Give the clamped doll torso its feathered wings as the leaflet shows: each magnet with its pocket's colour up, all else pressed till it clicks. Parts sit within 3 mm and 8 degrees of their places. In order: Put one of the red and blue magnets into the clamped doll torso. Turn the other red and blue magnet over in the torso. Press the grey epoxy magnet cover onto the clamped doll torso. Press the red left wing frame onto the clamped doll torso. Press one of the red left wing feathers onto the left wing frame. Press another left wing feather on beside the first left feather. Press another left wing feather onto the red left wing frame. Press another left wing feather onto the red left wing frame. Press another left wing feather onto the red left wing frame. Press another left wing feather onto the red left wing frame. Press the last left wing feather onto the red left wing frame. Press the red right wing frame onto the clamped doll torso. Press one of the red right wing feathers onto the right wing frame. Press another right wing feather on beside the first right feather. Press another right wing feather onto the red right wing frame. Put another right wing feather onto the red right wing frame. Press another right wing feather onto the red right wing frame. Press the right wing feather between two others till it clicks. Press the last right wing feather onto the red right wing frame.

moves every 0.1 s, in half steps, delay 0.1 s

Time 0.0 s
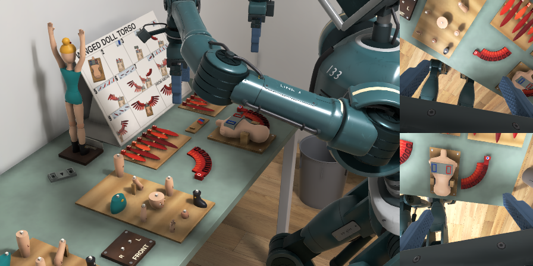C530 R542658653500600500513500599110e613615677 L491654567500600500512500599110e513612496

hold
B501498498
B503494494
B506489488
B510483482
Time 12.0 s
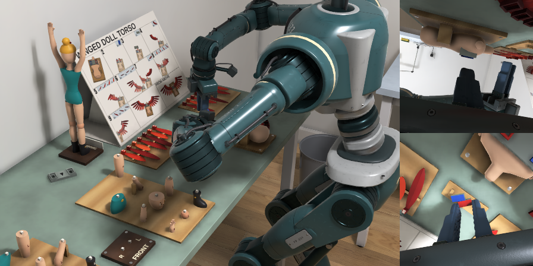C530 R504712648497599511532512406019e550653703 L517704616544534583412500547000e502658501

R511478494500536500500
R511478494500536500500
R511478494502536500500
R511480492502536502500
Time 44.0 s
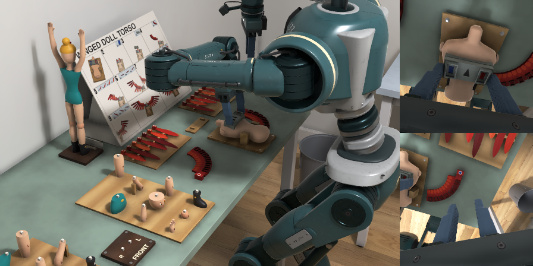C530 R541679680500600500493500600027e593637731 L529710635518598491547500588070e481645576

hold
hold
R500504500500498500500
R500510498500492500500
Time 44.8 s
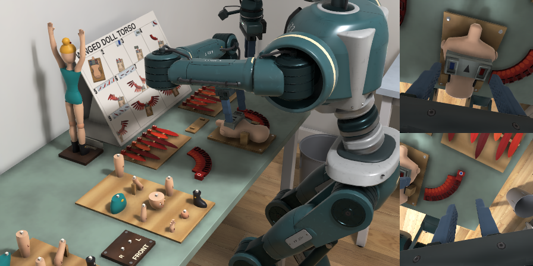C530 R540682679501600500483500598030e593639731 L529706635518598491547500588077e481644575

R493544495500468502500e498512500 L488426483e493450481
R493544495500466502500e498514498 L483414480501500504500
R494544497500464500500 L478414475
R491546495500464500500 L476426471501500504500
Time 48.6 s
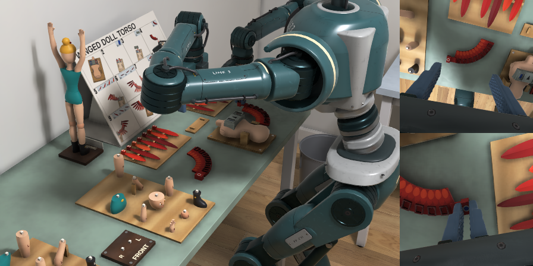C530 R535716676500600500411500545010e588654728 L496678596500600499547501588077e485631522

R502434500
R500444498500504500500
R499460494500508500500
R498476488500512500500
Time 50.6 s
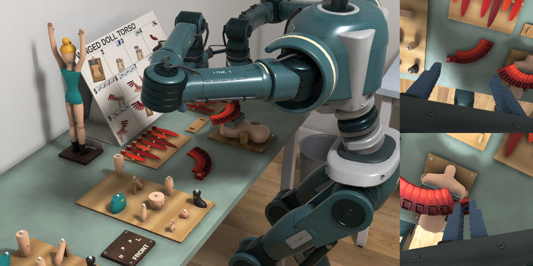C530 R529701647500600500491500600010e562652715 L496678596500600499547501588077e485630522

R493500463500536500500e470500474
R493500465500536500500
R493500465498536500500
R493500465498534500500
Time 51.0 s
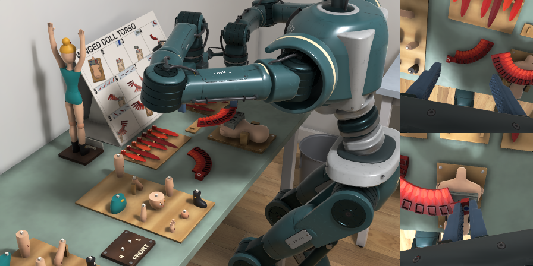C530 R527701638500600500520500598010e554653709 L496678596500600499547501588077e485630522

R494500469500530500500
R495500474500526502500
R495502478500522502500
R496506484500516500500
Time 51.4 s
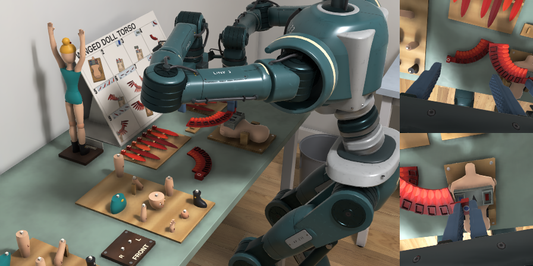C530 R526701632499600500541500591010e550654703 L496678596500600499547501588077e485630522

R499512490500508500500
R499512496500504500500
R500504498
hold
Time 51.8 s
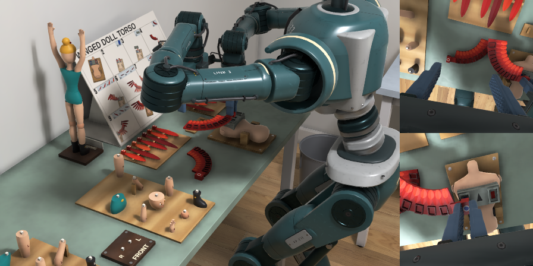C530 R525703630500600500547500588010e549656701 L496678596500600499547501588077e485630522

hold
R500506500498502500500
R500512498
R500510498
R500506500498500500500
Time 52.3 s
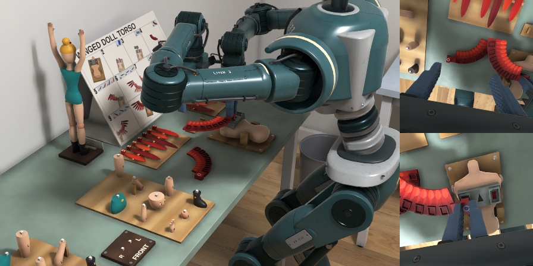C530 R525704630500600499548501588010e549657701 L496678596500600499547501588077e485630522

R500506500
R500506500
R500508500
R500512500
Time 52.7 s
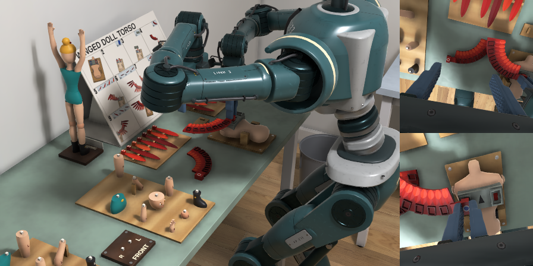C530 R525706630500600499548501588010e549658701 L496678596500600499547501588077e485630522

R498514500
R498518500
hold
hold
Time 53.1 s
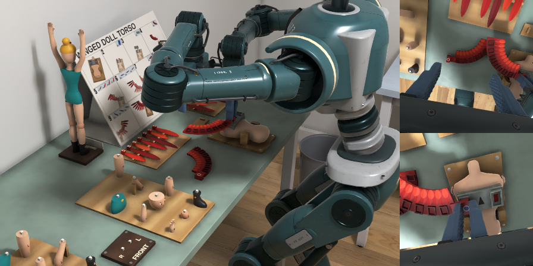C530 R525707630500600499548501588010e550658701 L496678596500600499547501588077e485630522

R500508498
R500500498
R500496498500500500500
R500494498
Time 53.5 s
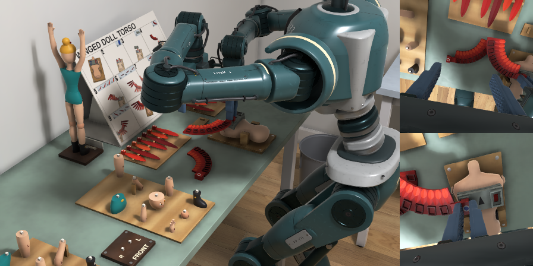C530 R525707630500600499548501588010e549658701 L496678596500600499547501588077e485630522

hold
R500492498
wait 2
R500494498500500500511 L496504503500494500460
L491510505500488500460
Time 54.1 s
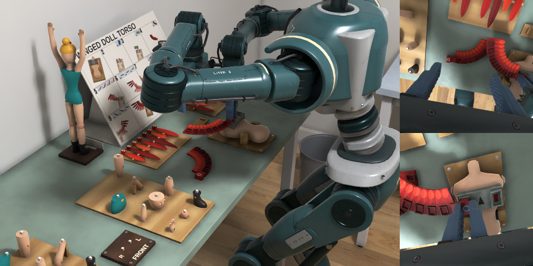C530 R525707630500600499548501588010e549658701 L496678596500600499546501589077e485630522

L485516508502484500460
L479518511502480500460
L476522513500474500468
R500498502 L474526516500470500500
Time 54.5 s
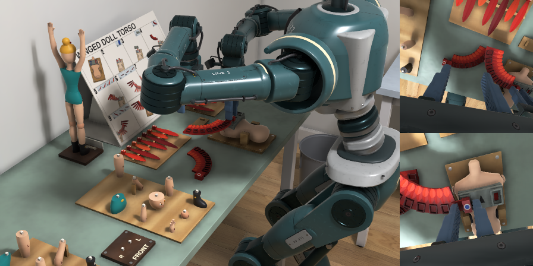C530 R525706630500600499548501588021e549658701 L493681598500600500536500593049e485631523

R500486502 L470528516500466500500
R501470504 L468528516500466500500
R504458516 L468530518500466500500
R510454531 L468530518500464502500
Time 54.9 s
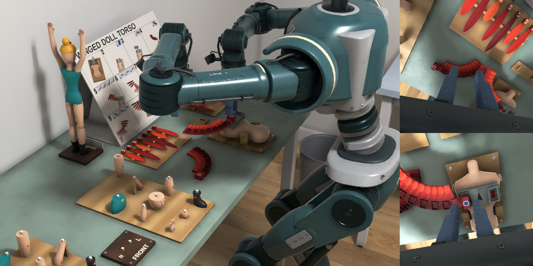C530 R525701630500600499548501588021e549656701 L485688602501600500508500600026e483634526

R514458545 L468530518500464502500
R518466556e537458551 L468528518500466500500
R522478572e552450560 L468530516500466500500
R526490585e571474563 L468530516502464502500
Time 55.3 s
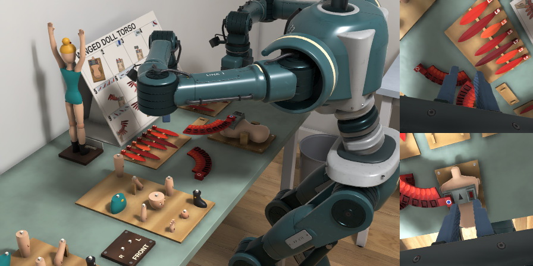C530 R529692642500600499548501588021e555649710 L478695606500600499481501598026e482637531

R528500591502498500500e583492563 L468530518502464500500
R528506591 L468528518500466500500
R528506587 L468528518500466500500
R525504583 L468530518500464500500
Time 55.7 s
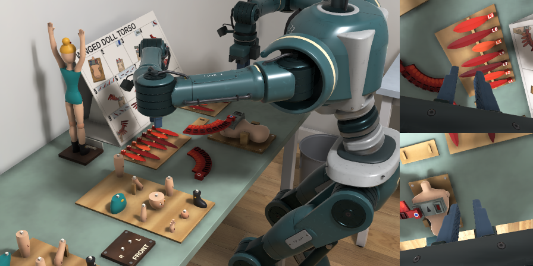C530 R535692662500600499547501588021e573646724 L471702610500600500455500589026e480640535

R522504572 L468530516500464502500
R518504556 L468530516500466502500e495504525
R512502541 L468530518500466500500e496504527
R508502529 L466528519500466500500e497514525
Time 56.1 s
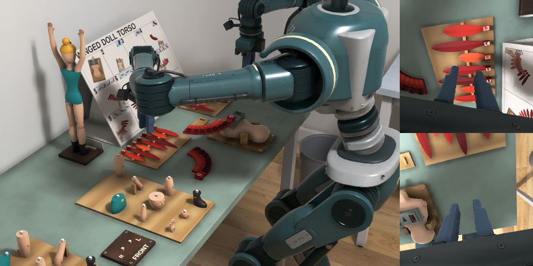C530 R540693676500600500547500588021e590645730 L463708613500600500432500573026e479642540

R504502516 L470528516500466500500
L474526516500470500500
L477522511500476502500
L481520509500480502500
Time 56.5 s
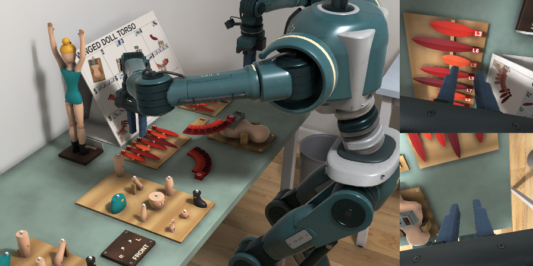C530 R541694679500600500547500588021e595645731 L457714617501600499416501555026e479646546

L487520508502488500500
L493520505502494500500
L496512501
L500504500
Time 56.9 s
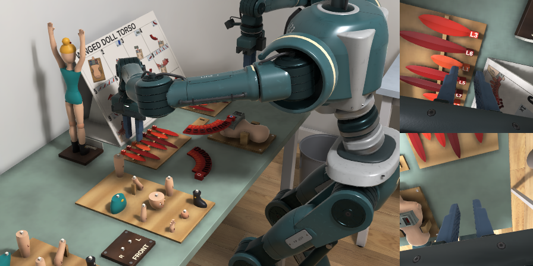C530 R541694679500600500547500588021e595645731 L455719618500600500412500547026e479648549

hold
hold
L501506496498498500500
L501510492
L501512494
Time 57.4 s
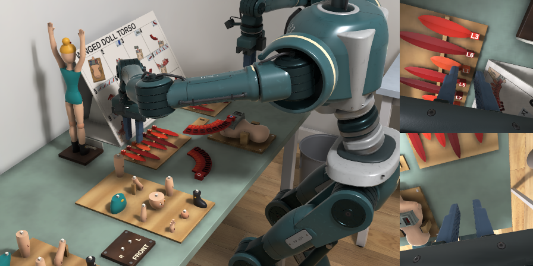C530 R541694679500600500547500588021e595645731 L455720618500600499411500546026e479648549

L500512498
L500508500500500502500
hold
hold
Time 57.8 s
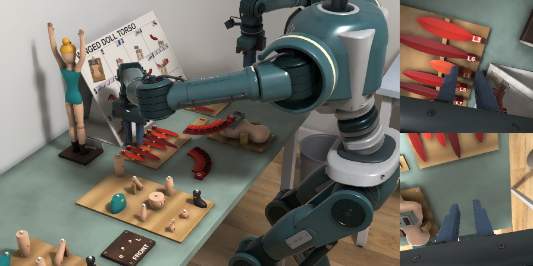C530 R541694679500600500547500588021e595645731 L455722617499600500411500547026e479649548

hold
hold
L498500500500500500497
hold
L500500500500500500497
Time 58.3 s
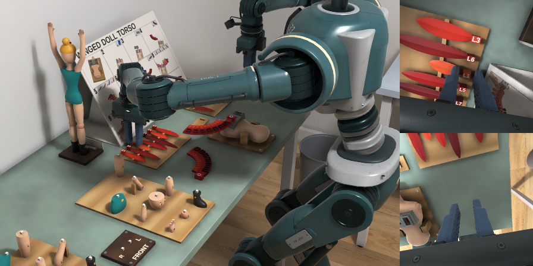C530 R541694679500600500547500588021e595645731 L455722617499600499411500546023e479649548

hold
L500500500500500500497
hold
L500500500500500500497
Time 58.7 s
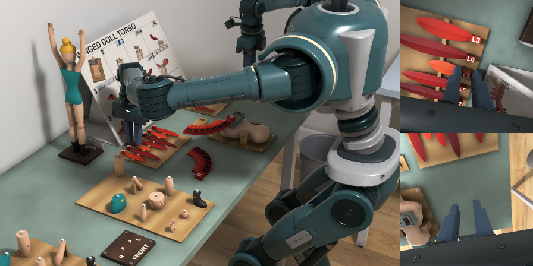C530 R541694679500600500547500588021e595645731 L455722617499600500411500546017e479649548

hold
L500500500500500500497
hold
L500500500500500500497
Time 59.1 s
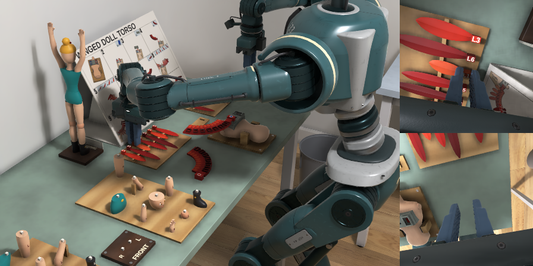C530 R541694679500600500547500588021e595645731 L455722617499600500411500546012e479649548

hold
L500498500
L502484500
L504468499
L510454501
L523446503
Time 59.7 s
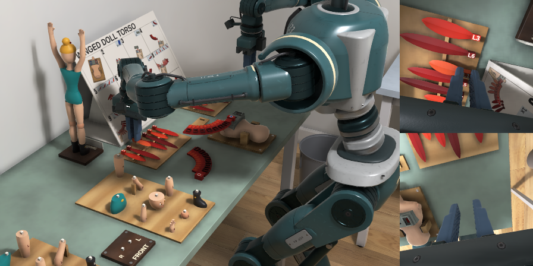C530 R541694679500600500547500588021e595645731 L455717617499600500411499546011e479648547

L533440504500502500500
L543438502
L555450503500502498500
L567466505500504498500
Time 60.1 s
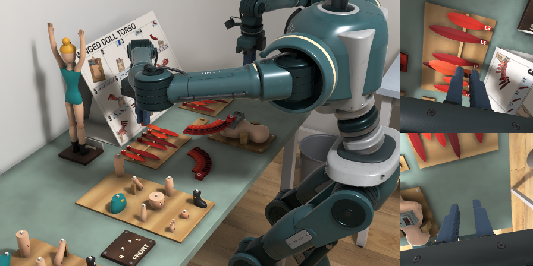C530 R541694679500600500547500588021e595645731 L464704618499600500412499547011e479642545

L579484505
L590494506498504500500e499492506
L598498507e498494514
L602500508500504498500e497496521
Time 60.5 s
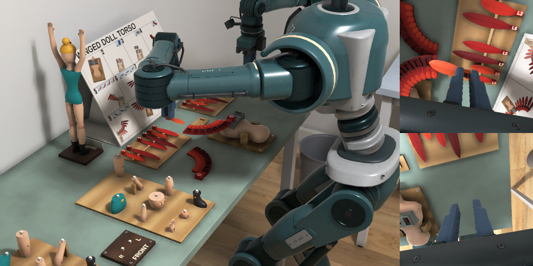C530 R541693679500600500547500588021e595645731 L479700619499600500413499550011e479640544

Re500498500 L602502506500504498500e498502527
L598500507500504498500
L592500508500504500500
L583502505500504500500
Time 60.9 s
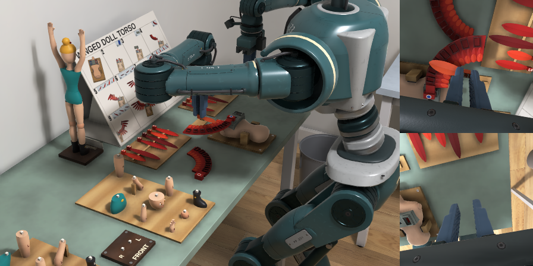C530 R541693679500600500547500588021e594644731 L505700621499600500415500552011e478640550

L567502505
L553504505500502498500
L537508503
L522512501
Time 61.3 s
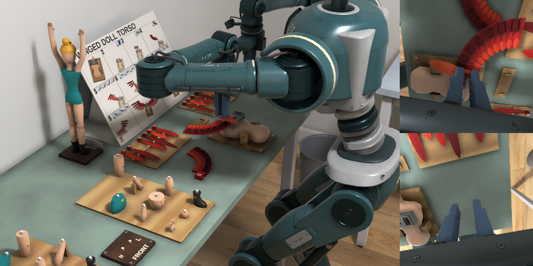C530 R541694679500600500547500588021e594645731 L518701622499600500416500554011e478641559

L510510501
hold
hold
hold
L498504500502500500494
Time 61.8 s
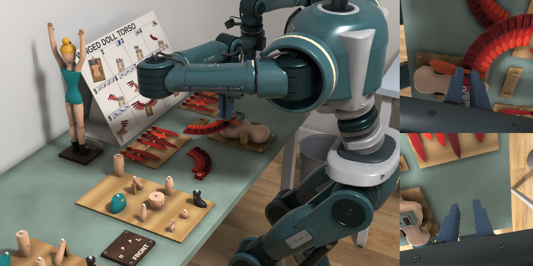C530 R541694679500600500547500588021e595645731 L521703623500600500416500554011e478643561

L498508500504500499494
L500510500502500500494
L500510500
L500510500
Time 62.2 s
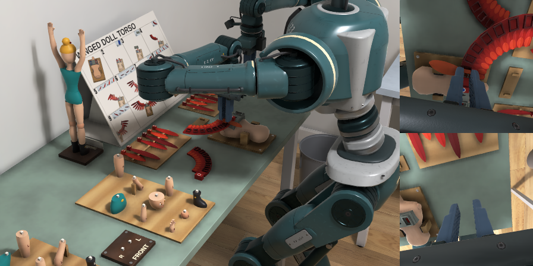C530 R541694679500600500547500588021e595645731 L520704622500600501416499554011e478644560

L500510500
L500514500
L500518502
L500514502
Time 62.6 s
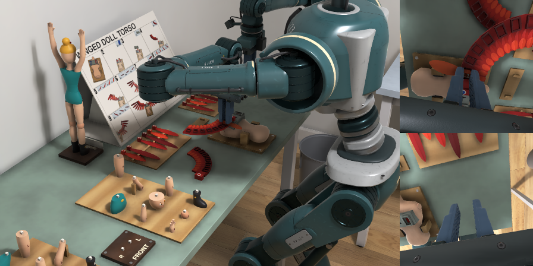C530 R541693679500600500547500588021e595645731 L520706622499600501416499554011e478644560

L500512502
L500506502
L500500502
L500496502
L500492502
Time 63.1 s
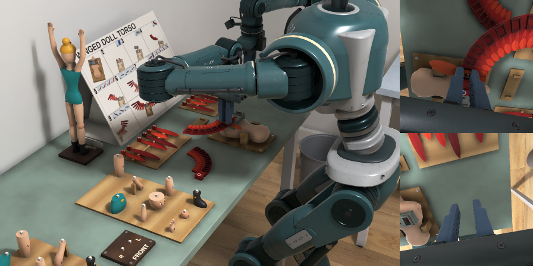C530 R541694679500600500547500588021e595645731 L520706622500600500416499554011e478644560

hold
hold
L500492502502500500515
hold
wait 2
